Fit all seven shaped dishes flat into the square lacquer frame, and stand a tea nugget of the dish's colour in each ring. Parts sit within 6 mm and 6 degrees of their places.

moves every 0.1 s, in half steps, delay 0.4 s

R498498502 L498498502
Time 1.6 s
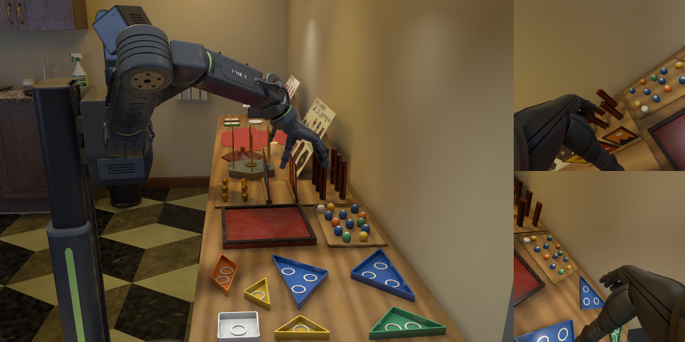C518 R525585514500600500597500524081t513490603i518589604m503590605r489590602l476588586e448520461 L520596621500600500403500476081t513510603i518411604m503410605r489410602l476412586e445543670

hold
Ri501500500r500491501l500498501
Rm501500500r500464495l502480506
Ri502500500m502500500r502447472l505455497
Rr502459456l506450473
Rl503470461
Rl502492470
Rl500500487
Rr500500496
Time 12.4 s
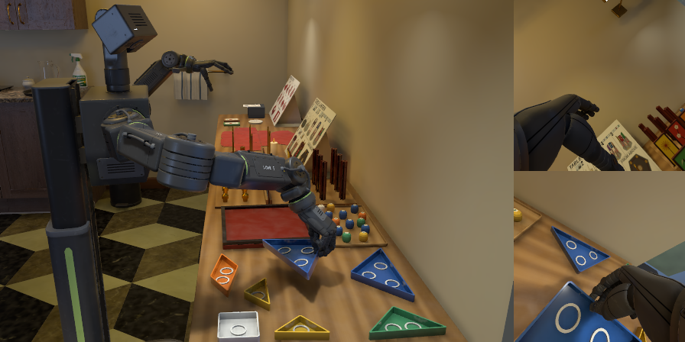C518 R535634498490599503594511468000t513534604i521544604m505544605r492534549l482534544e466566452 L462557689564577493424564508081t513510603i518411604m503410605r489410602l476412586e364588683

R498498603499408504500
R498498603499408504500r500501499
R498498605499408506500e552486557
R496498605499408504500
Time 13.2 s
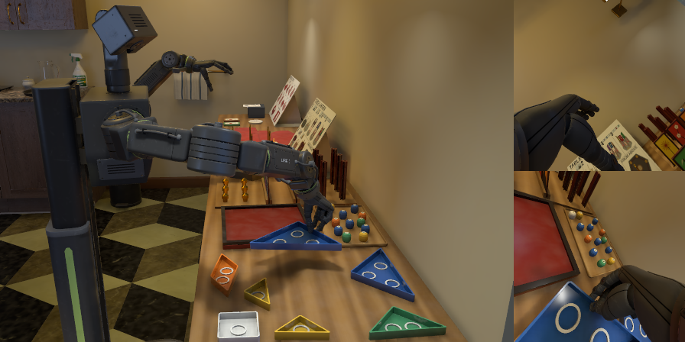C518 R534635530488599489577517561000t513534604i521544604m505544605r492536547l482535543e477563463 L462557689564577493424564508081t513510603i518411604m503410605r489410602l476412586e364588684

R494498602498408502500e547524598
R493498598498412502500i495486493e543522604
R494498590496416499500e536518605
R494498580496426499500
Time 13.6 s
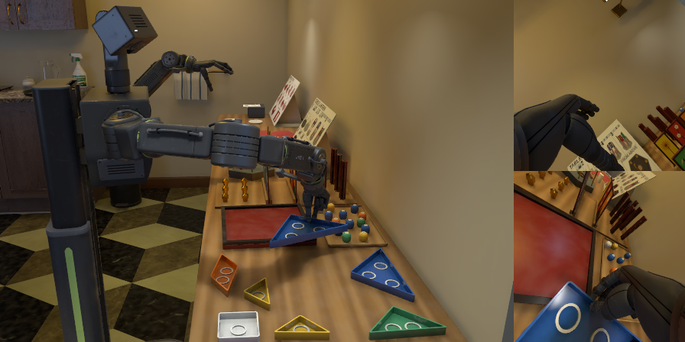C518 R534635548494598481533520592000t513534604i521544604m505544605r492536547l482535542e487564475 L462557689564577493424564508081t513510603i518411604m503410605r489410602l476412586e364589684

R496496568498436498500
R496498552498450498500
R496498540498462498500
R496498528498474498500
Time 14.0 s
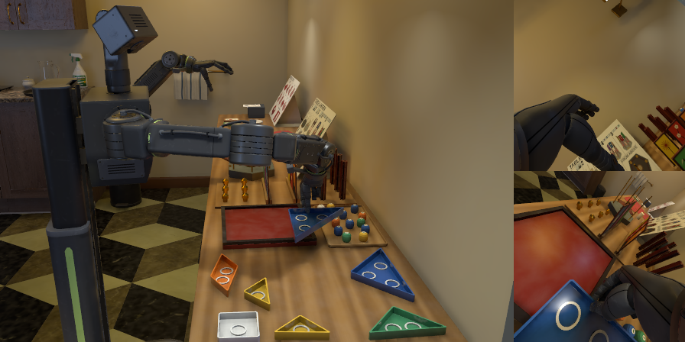C518 R534635564504598479483522596000t513534604i517545605m504544605r492536547l482535542e494568492 L462557689564577493424564508081t513510603i518411604m503410605r489410602l476412586e364589684

R497496518498482500500
R498498510
R497498504498494500500
hold
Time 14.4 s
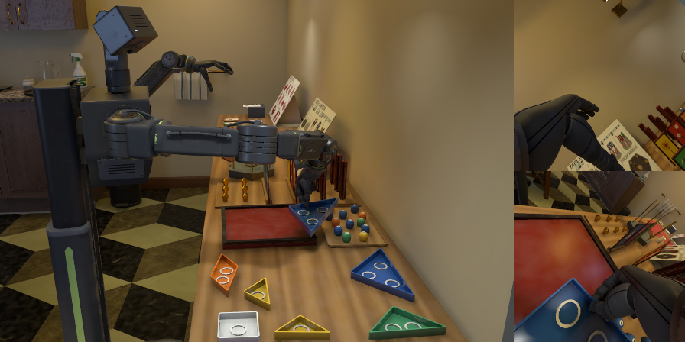C518 R534635574510597480456523587000t513534604i517545605m504544605r492536547l482535542e497571505 L462557689564577493424564508081t513510603i518411604m503410605r489410602l476412586e364589684

R498498498500498498500
Rt503532482m500486492
hold
hold
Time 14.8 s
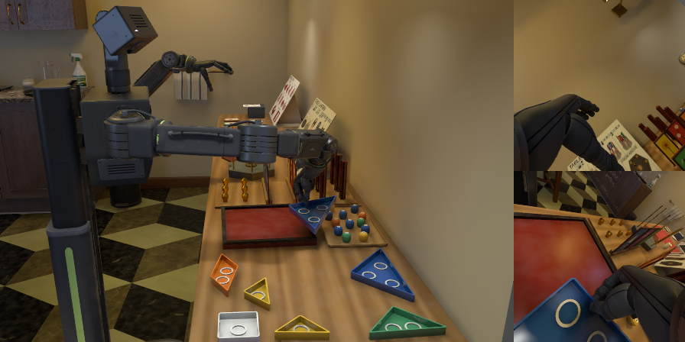C518 R534635576511597480451523584000t513534604i517545605m504544605r492536547l482535542e497572510 L462557689564577493424564508081t513510603i518411604m503410605r489410602l476412586e364589684

hold
R498496498
hold
R499496496
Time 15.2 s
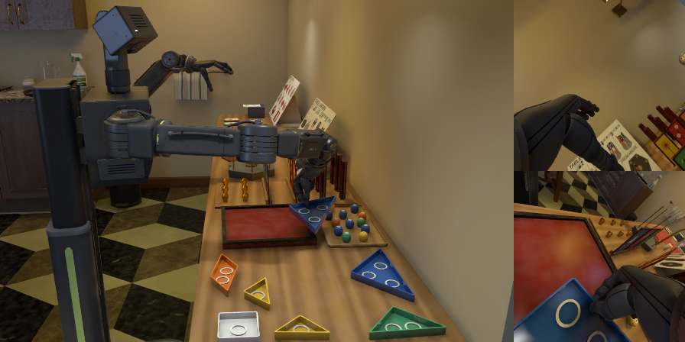C518 R534635576512597480450523584000t513534604i517545605m504544605r492536547l482535542e497572510 L462557689564577493424564508081t513510603i518411604m503410605r489410602l476412586e364589684

hold
hold
Rt502532481m500487492
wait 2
B498497504
B492489517
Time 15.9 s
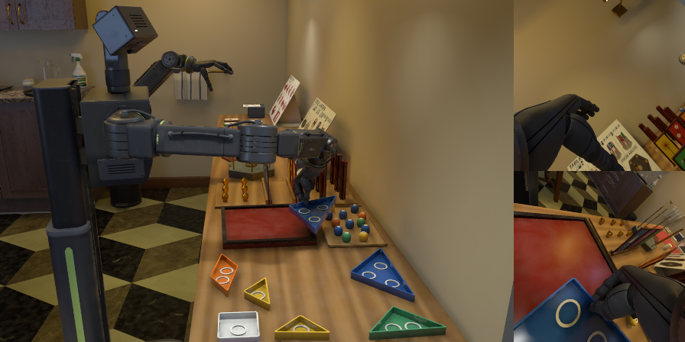C518 R534635575512597480450523584000t513534604i517545605m504544605r492536547l482535542e497572509 L462557689564577493424564508081t513510603i518411604m503410605r489410602l476412586e364589684

B485478534
L492492489500500498500 B479468549
B474461559
B472457565
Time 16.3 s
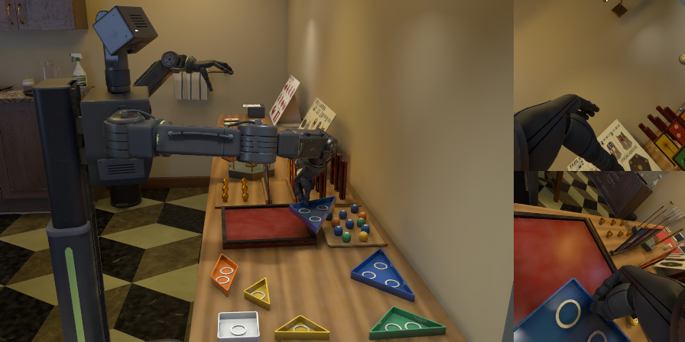C518 R534635576512597480450523583000t512534604i517545605m505544605r492536547l482535542e497572509 L462557690564577493424564508081t513510603i518411604m503410605r489410602l476412586e363589683

B472457565
B474461559
B479468549
B486478534
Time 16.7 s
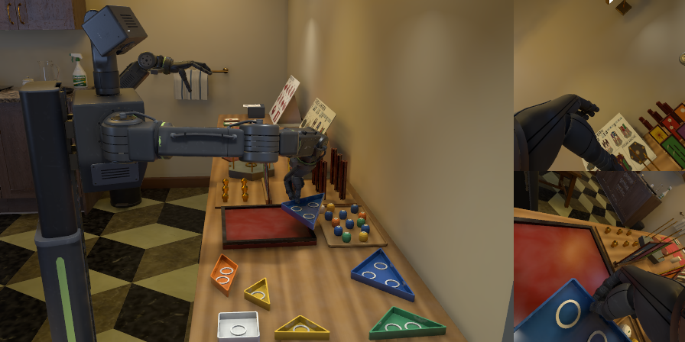C518 R525634580515597482439523576000t512534604i517545605m505544605r492536547l482535542e499571509 L439557683564576502424564498081t513510603i518411604m503410605r489410602l476412586e342589664

Rt501532481i500486493 B493490516
hold
hold
Ri502484493
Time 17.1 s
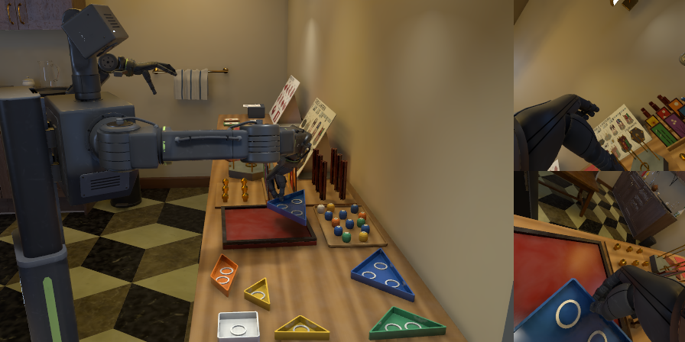C518 R514634584518597485427523564000t512534604i517545605m505544605r492536547l482535542e500572511 L410557670563576513425565484081t513510603i518411604m503410605r489410602l476412586e319589635

R497496495
hold
Ri499487493
hold
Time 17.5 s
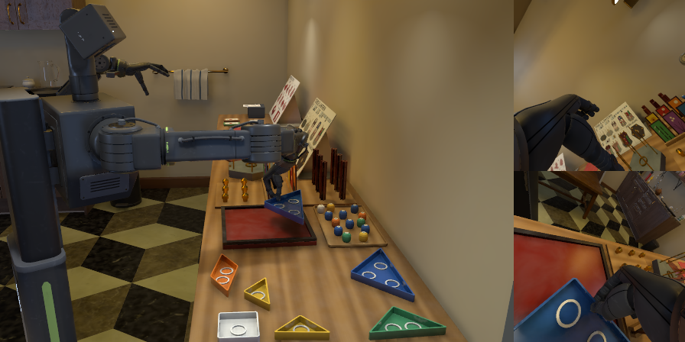C518 R512635585518597485425523562000t512534604i514544604m505544605r492536547l482535542e500572511 L407557669563577515426564482081t513510603i518411604m503410605r489410602l476412586e316589630

hold
hold
hold
R501502496
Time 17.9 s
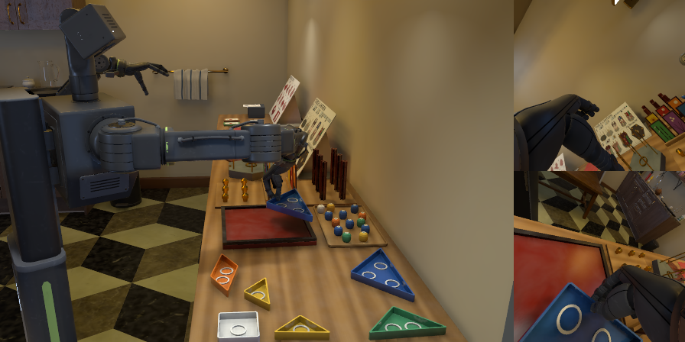C518 R512635585518597486425523562000t511534604i518544605m505545605r492536547l482535542e500572511 L406557668563576515426564482081t513510603i518411604m503410605r489410602l476412586e316589630

R500506498
R502512500
R502514500i500487494m499485491
hold
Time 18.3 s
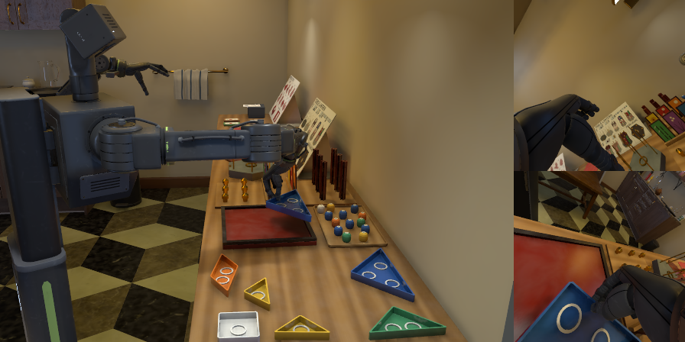C518 R512635585518597485425523562000t511534604i517544604m505545605r492536547l482535542e500572511 L406557668563576515426564482081t513510603i518411604m503410605r489410602l476412586e316589630

R500506498i499488495
Ri498491496
hold
hold
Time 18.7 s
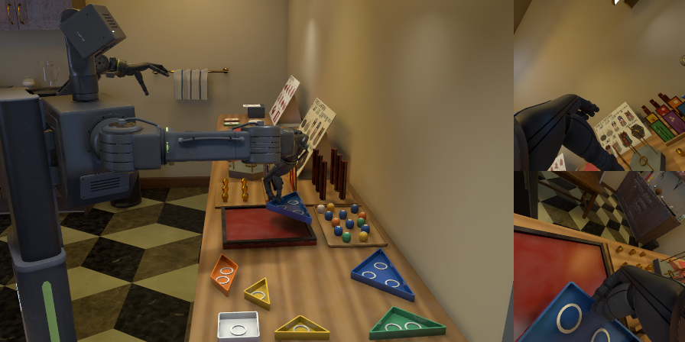C518 R512637585518597485425523562000t511534604i518544604m505545605r492536547l482535542e500573511 L406557668563576515426564482081t513510603i518411604m503410605r489410602l476412586e316589630

R496496497501504494500
R492498497504508488500
R490508496504508490500
R494518497503506494500
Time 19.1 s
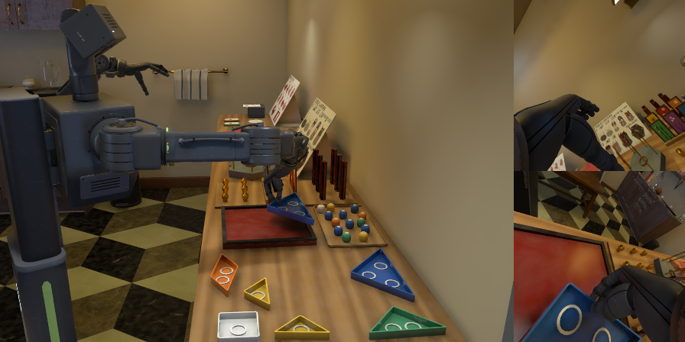C518 R512638585518597485425523562000t511534604i521544604m505545605r492536547l482535542e500574512 L406557668563576515426564482081t513510603i518411604m503410605r489410602l476412586e316589630

R496524497
R498522498t504532481m499484490
R498520498
R499518496
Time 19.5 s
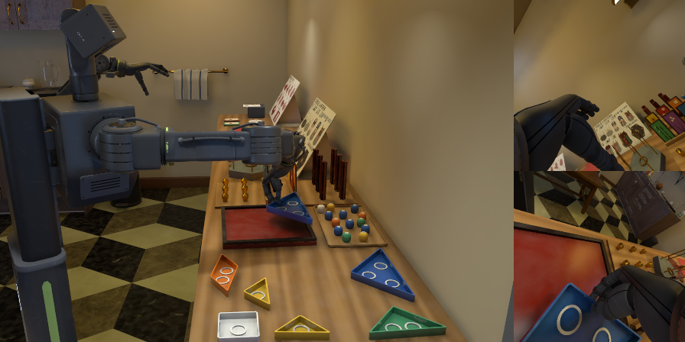C518 R512638586522597486428525565000t511534604i521544604m505545605r492536547l482535542e500573510 L406557668563576515426564482081t513510603i518411604m503410605r489410602l476412586e316589630

R499518496
R500518498
R500516498
R502512498
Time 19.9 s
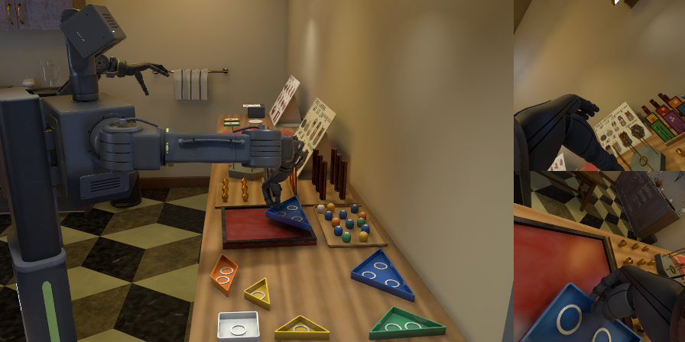C518 R512642586522597486429525566000t511534604i521544604m505545605r492536547l482535542e500575510 L406557668563577515426564482081t513510603i518411604m503410605r489410602l476412586e316589630

R504508499
R506506501t505532481i496490495
hold
R502500498
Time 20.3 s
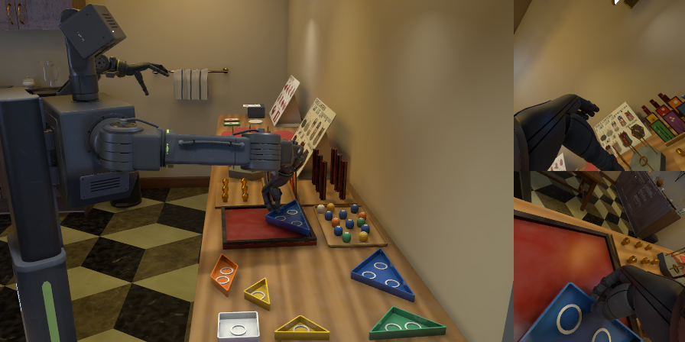C518 R512646586522597486429525566000t511534604i521544604m505545605r492536547l482535542e500577510 L406557668563576515426564482081t513510603i518411604m503410605r489410602l476412586e316589630

hold
hold
R500500498t502517493i499494498m500491496
Rt500499500i500499500m500499500
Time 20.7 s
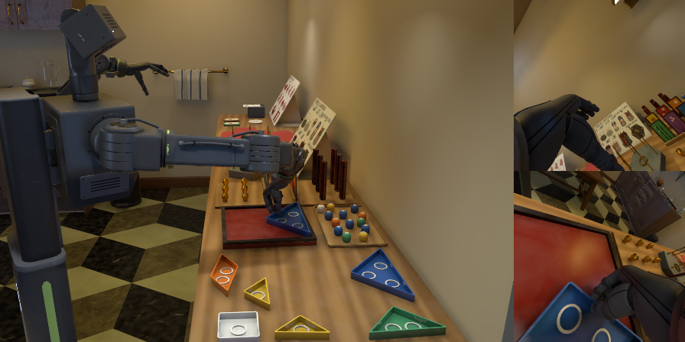C518 R513647586522597486429525566000t511534604i520544604m505545605r492536547l482535542e499578511 L406557668563576515426564482081t513510603i518411604m503410605r489410602l476412586e316589630

Ri500501500m500501500
Rt500499500i500502500m500502500
Rt500499500i500503500m500503500
Rt500498500i500503500m499503500
Rt500494499i500505500m500505500r500499503l500499503
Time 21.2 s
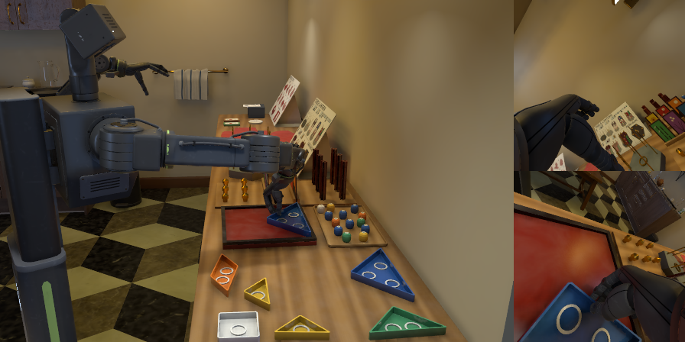C518 R513648586522597486429525566000t511532605i520545605m505546605r492536547l482535542e499578511 L406557668563576515426564482081t513510603i518411604m503410605r489410602l476412586e316589630

Rt501495500
Rt501497500r500498504l501498505
Rr500499504l500500503
R499492496i500501501r500500503l500500502
R498478498r500501503l500500501e502484500
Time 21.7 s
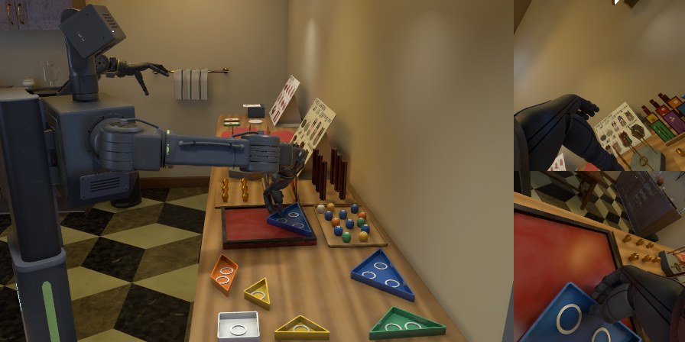C518 R513648586522597486429526566007t511529604i520549605m504550605r492536548l481535543e499578511 L406557668563576515426564482081t513510603i518411604m503410605r489410602l476412586e316589630

R499466496r500500502l500500501e503474494
R499460492
R501468482502502502500r500499501l500500501
R501480468502504502500l501499502
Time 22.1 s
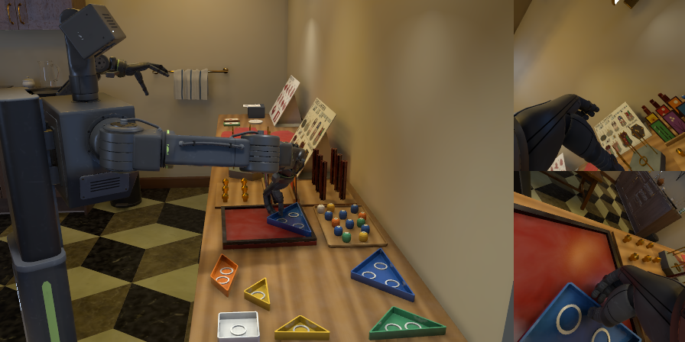C518 R513647586522597486429526566013t512526604i520552605m505552605r492534553l482534548e499578511 L406557668563576515426564482081t513510603i518411604m503410605r489410602l476412586e316589630

R503490452503508505500l501499501
R504496434503512505500
R505498416505514505500
R506498398505516507500
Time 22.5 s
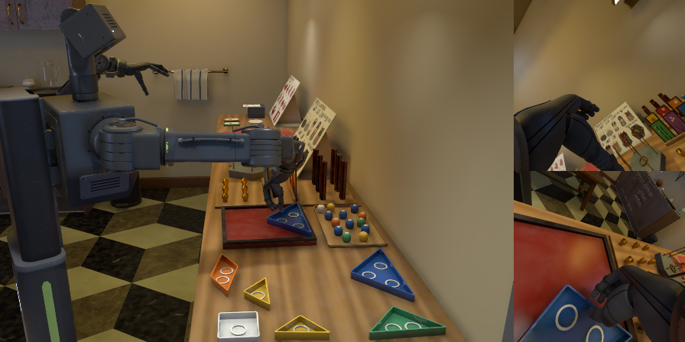C518 R513642585522597486429525566013t512526604i520552606m505552605r492534555l481534549e500574509 L406557668563576515426564482081t513510603i518411604m503410605r489410602l476412586e316589630

R507498380507520509500e501494375
R509498362509524509500e491494361
R509500350509526509500e477494349
R509500339510526512500e461498344
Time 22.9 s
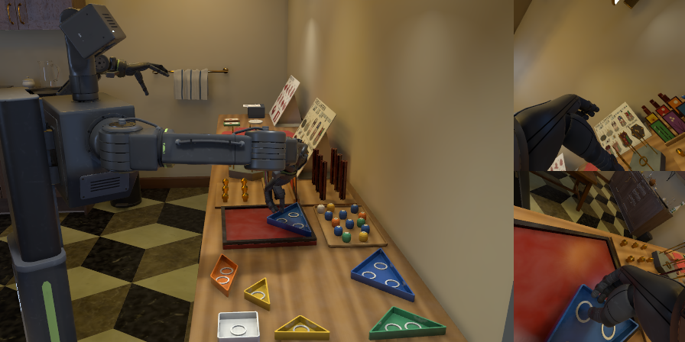C518 R513641575519597487433523571013t512526604i520552606m505552605r492534555l482533550e502573498 L406557668563576515426564482081t513510603i518411604m503410605r489410602l476412586e316589630

R509500335510526512500
R509500335511528510500
R507500335511528510500
R507500335511528508500
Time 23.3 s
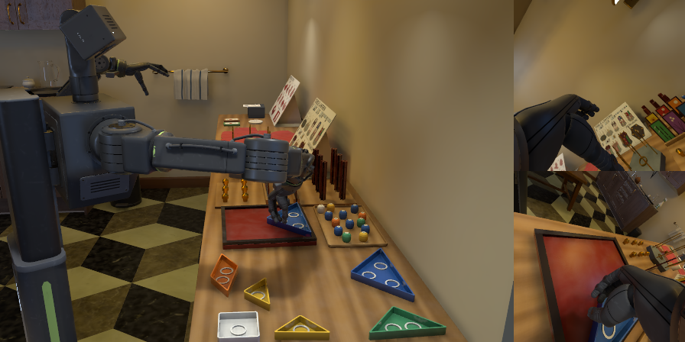C518 R515641554514599490442516580013t512526604i520552606m505552605r492534555l482533550e501572474 L406557668563576515426564482081t513510603i518411604m503410605r489410602l476412586e316589630

R508500333511526508500
R510500334511526508500
R509500335511526508500
R509500335511528506500
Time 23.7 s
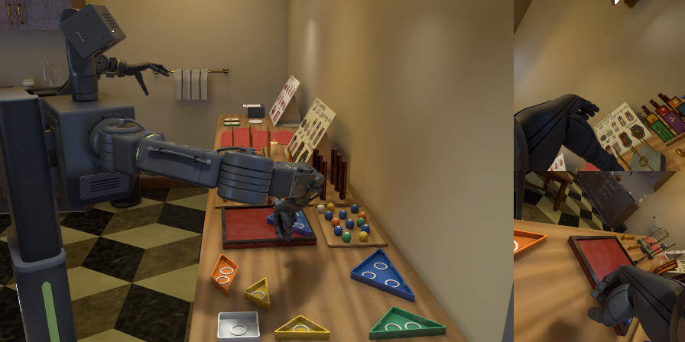C518 R516641527507600496455507589013t512526604i520552606m505552605r492534555l482533550e491572448 L406557668563576515426564482081t513510603i518411604m503410605r489410602l476412586e316589630

R509500335511528506500
R507500337511528506500e426494454 Le500502500
R506500343512526504500e439500464
R506500355512524504500
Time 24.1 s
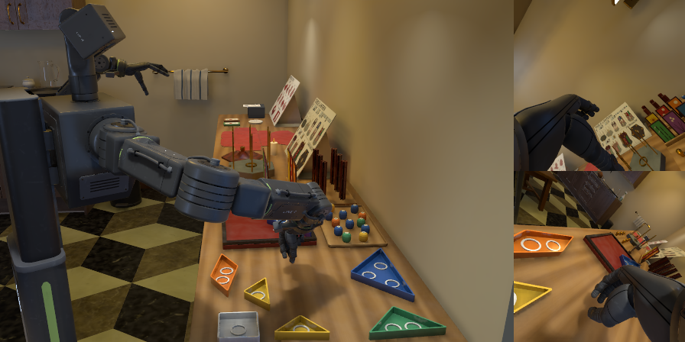C518 R518641499502600502469499595013t512526604i520552606m505552605r492534555l482533550e476571430 L406557668563576515426564482081t513510603i518411604m503410605r489410602l476412586e316589630

R506500371510520502500
R505498387508518501500
R504502408506514501500
R503508428506512501500
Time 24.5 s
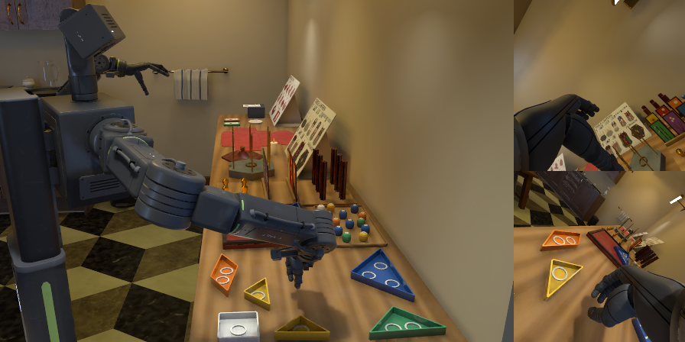C518 R519641472500600509485491598013t512526604i520552606m505552605r492534555l482533550e463570422 L406557668563576515426564482081t513510603i518411604m503410605r489410602l476412586e316589630

R500516447504508501500
R502520462502506500500
R500518476
R500512486500502500500
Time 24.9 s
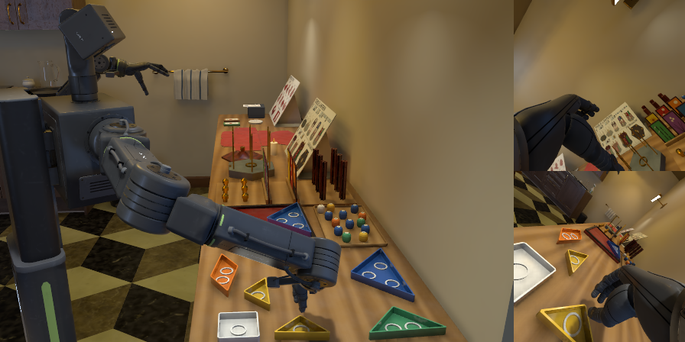C518 R521641451501599515496485599013t512526604i520552606m505552605r492534555l482533550e458570419 L406557668563576515426564482081t513510603i518411604m503410605r489410602l476412586e316589630

R499506494
hold
hold
hold
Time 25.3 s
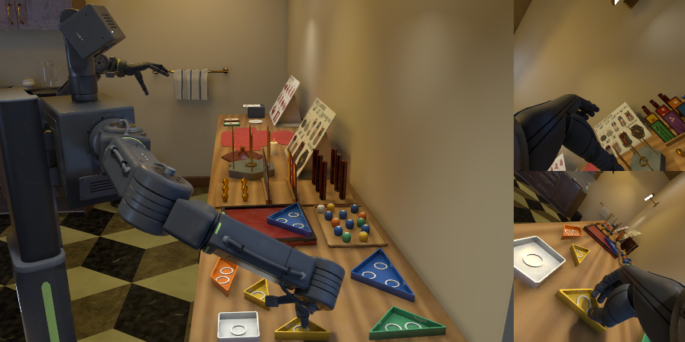C518 R521644444501598518501482598013t512526604i520552606m505552605r492534555l482533550e459571420 L406557668563576515426564482081t513510603i518411604m503410605r489410602l476412586e316589630

hold
R500500502
R499500504
hold
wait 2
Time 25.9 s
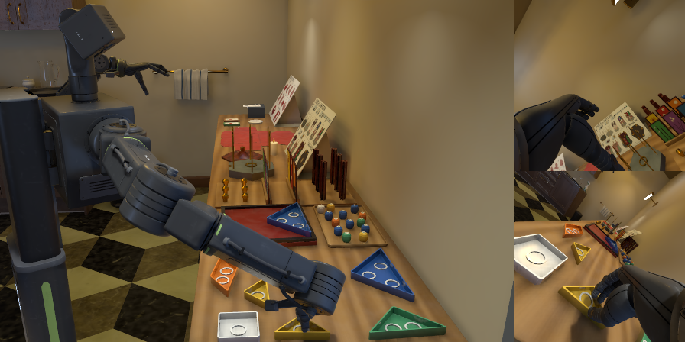C518 R521644443501598518501482598013t512526604i520552606m505552605r492534555l482533550e459571420 L406557668563576515426564482081t513510603i518411604m503410605r489410602l476412586e316589630

R496508499
R496518499
R496526501
R496528501
R498524502
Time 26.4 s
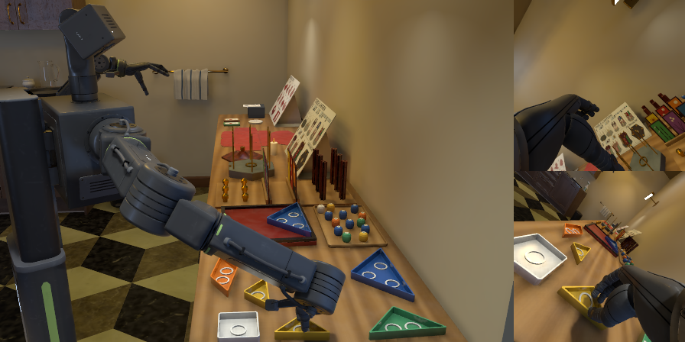C518 R521645443501598518501482598013t512526604i520552606m505552605r492534555l482533550e460571420 L406557668563576515426564482081t513510603i518411604m503410605r489410602l476412586e316589630

R498518500t501503500i500496500m500497500
R498510500t501505500i500494500m500495500
Rt500505500i500493500m500495500
Rt500505500i500493500m500495500
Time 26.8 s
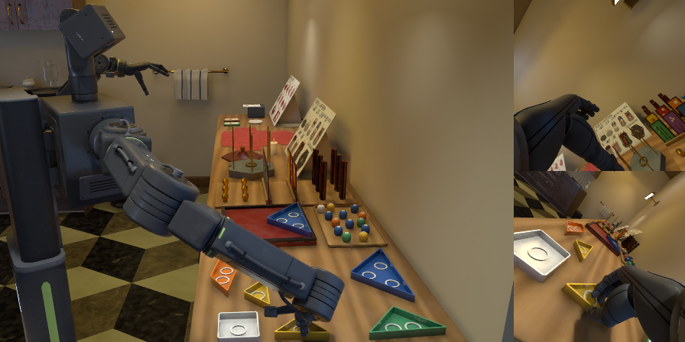C518 R521648444501598518501482598013t512526604i520552606m505552605r492534555l482533550e461571421 L406557668563576515426564482081t513510603i518411604m503410605r489410602l476412586e316589630

Rt500505500i500495499m500495500
Rt500505500i500497499m500495500
Rt501512495i498492497m500495497r500500499
Rt503524488i496487494m499490493r500500498l500500498
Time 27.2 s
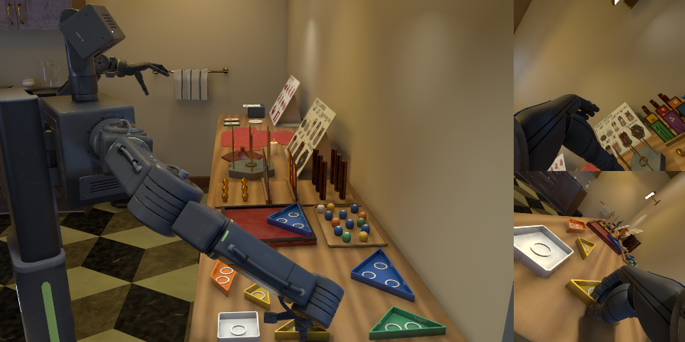C518 R521651444501598518501482598005t513530605i520547606m505548606r492534555l482533550e462572421 L406557668563576515426564482081t513510603i518411604m503410605r489410602l476412586e316589630

R500496500t505532481i494482491m499486490r500500497
R500480500l501500498
R498460500m500485491r500500498l501501498
R497436506r500500498
